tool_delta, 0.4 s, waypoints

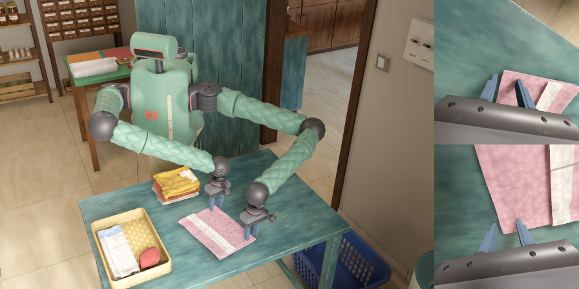R -15 1263 1473, -8 99 -6, -78 -10 -61, 38. L 129 1263 1292, -8 99 -6, -79 -10 -61, 38. Base. Camera 1282, 0 54 84, 100 1 0

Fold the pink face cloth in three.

R500501504500500500496 L500501505500500500496
